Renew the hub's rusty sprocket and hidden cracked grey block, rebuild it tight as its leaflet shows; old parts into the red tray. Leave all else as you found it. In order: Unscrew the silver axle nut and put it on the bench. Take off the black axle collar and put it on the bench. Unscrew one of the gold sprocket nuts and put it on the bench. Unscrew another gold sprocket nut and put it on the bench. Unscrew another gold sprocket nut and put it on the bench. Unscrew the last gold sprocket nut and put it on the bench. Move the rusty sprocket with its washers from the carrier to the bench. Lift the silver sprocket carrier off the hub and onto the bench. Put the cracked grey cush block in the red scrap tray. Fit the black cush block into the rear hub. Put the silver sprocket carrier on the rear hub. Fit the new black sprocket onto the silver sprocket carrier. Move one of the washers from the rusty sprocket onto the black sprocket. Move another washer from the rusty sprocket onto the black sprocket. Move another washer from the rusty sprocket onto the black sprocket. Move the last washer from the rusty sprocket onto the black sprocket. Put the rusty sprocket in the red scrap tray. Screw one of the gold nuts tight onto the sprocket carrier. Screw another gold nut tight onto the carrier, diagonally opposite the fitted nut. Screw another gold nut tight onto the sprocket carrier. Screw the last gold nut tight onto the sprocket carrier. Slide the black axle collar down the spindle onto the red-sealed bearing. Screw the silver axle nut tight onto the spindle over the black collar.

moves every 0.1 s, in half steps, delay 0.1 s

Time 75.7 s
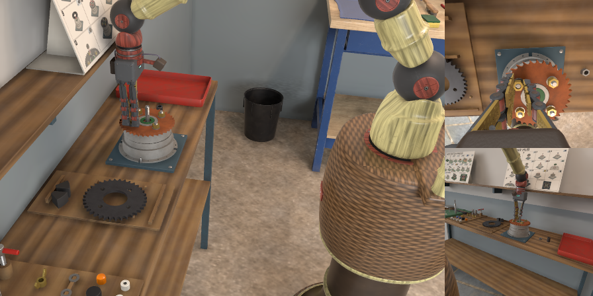C533 R446673549500600500517500599016e534557542

R497504502
hold
R497504502
R497500502499500503500
R498492501501500506500
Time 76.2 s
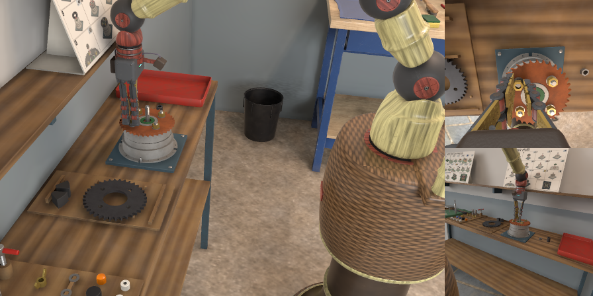C533 R446673549499600500517500599016e534556542

R499478503501500509500
R500466504502500511500
R504460514
R511462526501500502500
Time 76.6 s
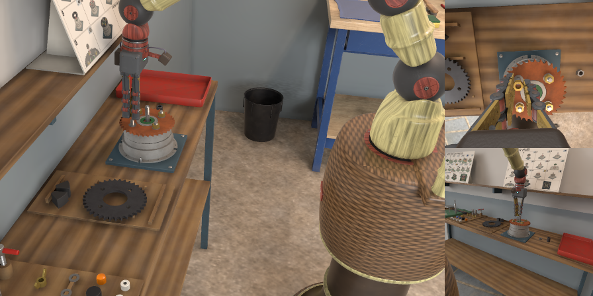C533 R447666549492600502517500599016e540550542

R525476553
R540494579499500498500
R548518592497500495500
R548536595499500494500
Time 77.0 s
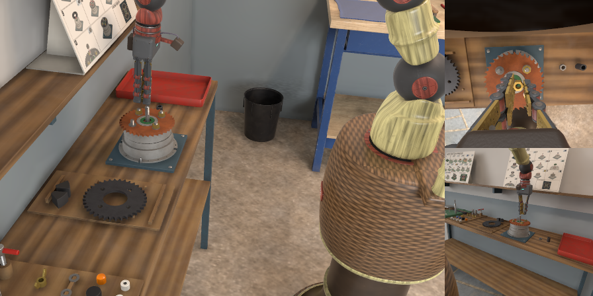C533 R456663564492600501516501599016e546546548

R545558590499500491500
R542572582501500490500
R537586573502500492500
R532592565501500495500
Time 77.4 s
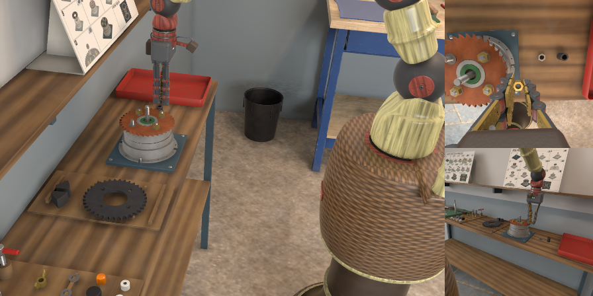C533 R466677582498600500516501599016e544552558

R526590552
R518582538501500497500
R508568521
R501556509
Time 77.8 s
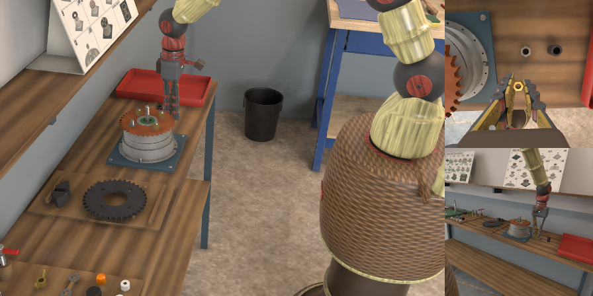C533 R471694590500600499516501599016e540561565

R498540504502500499500
R495528503
R495518503
R497514502
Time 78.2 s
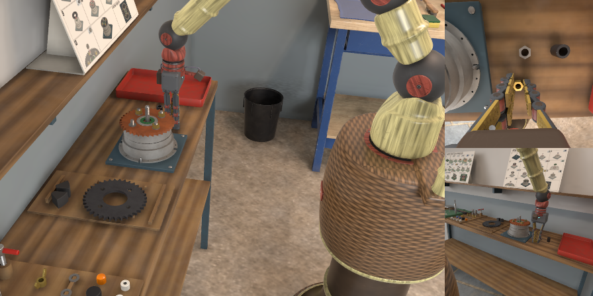C533 R471700590500600500516500599016e538564566

hold
hold
R498504504500500500500
hold
hold
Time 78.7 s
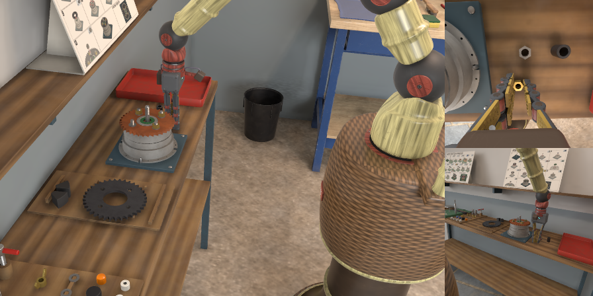C533 R471700590500600500516500599016e539564566

hold
R498504504500500500511
hold
hold
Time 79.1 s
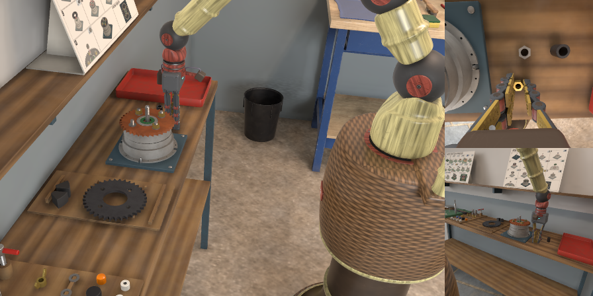C533 R471700590500600500516500599016e539564566

hold
hold
R497506502
hold
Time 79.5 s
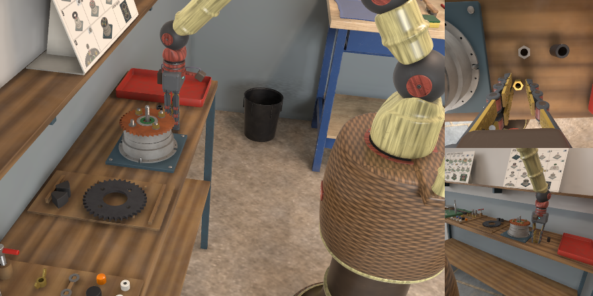C533 R471700590499600500516500599027e539564566

hold
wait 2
R496502500
R496494500499500498503
R496476500499500498503
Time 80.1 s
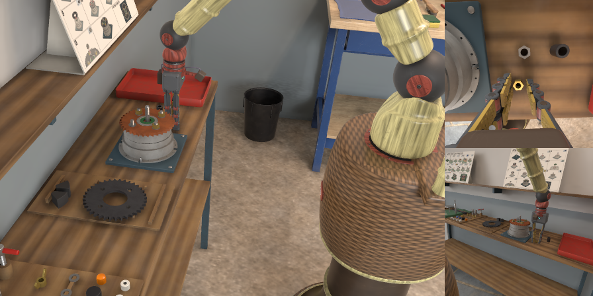C533 R471699590500600500516500599027e539564565

R494460501
R487442494501500502500
R477430481
R465420465500500504500
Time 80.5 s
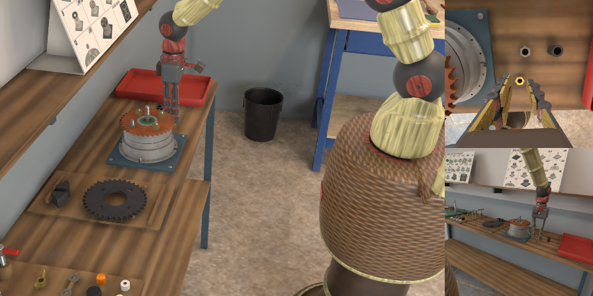C533 R470689588499600500516500599030e542557562

R452418452501500506500
R442426442501500506500
R436442433500502507500
R435468431
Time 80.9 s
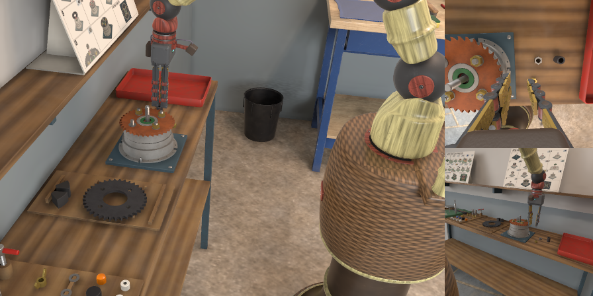C533 R460671577494600502516499599030e544550554

R440488438499500503500
R457502460
R477508481
hold
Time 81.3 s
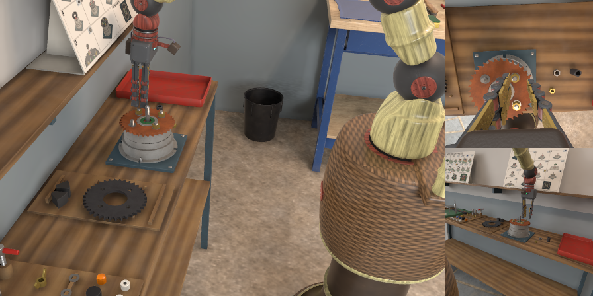C533 R450668565492600502516499599030e540552549

R496504500
hold
hold
R493510504
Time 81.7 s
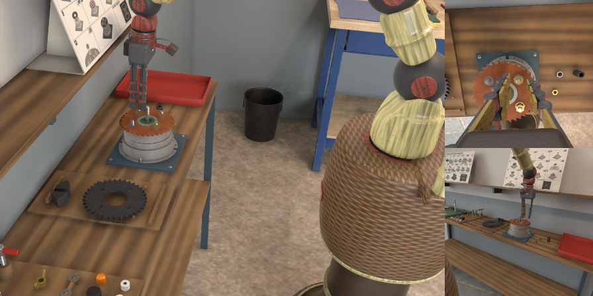C533 R449668564492600502516500599030e540552549

R493514504499500498500
R492520502498500497500
R492524502499498494500
R492526502498498489500
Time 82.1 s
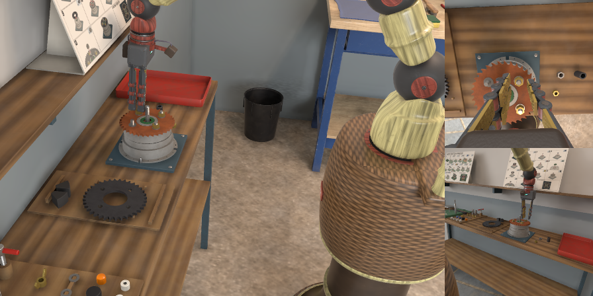C533 R449671564493600501516500599030e538554550

R492522502498500489500
R494516501498500492500
R497510502500500496500
R498506504
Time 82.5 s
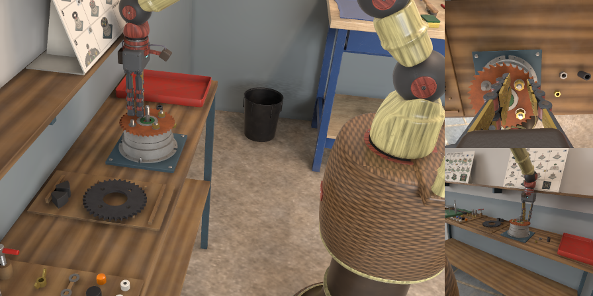C533 R448674564500600500515500599030e534558550

hold
hold
R495504503499500498478
hold
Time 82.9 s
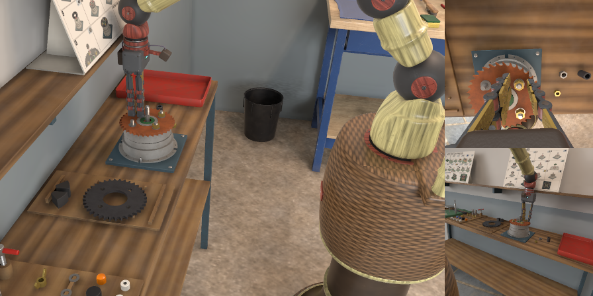C533 R448674564500600500515500599030e534558550

R495504503500500500500
hold
hold
hold
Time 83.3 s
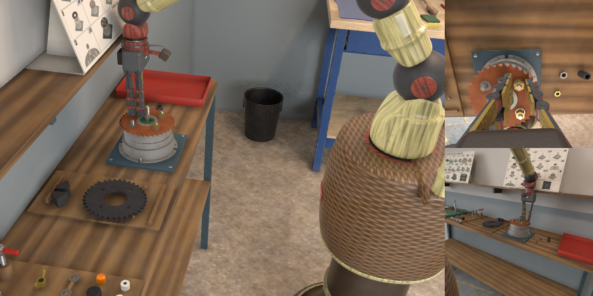C533 R448674565500600500515500599017e534558550

hold
hold
hold
hold
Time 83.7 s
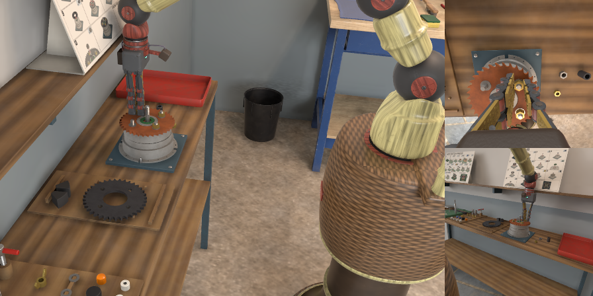C533 R448674565500600500515500599016e534558550

hold
hold
R496504500500456500500
R496504500500412500500
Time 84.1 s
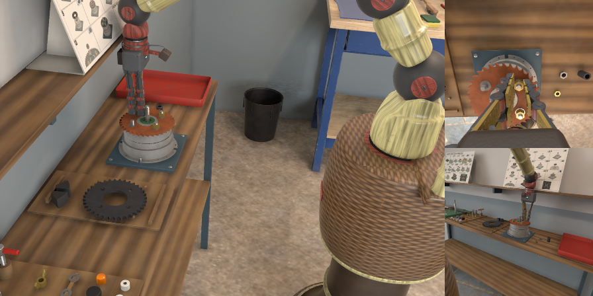C533 R448674564500600500512500599016e534558550

R497504502500398500500
R498504501500398500500
R498504501502396499500
R498504501502396499500
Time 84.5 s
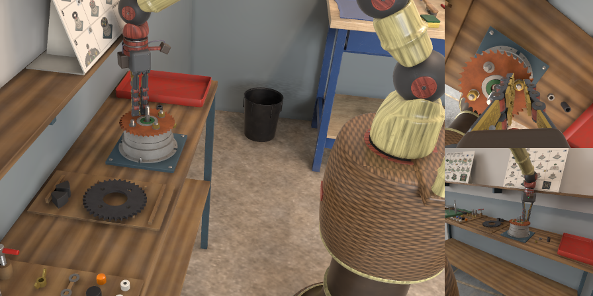C533 R448674564499600499439500580016e534558550

R498506501500398500500
R498506501499398498500
R498506501501398497500
R499506503502404499500
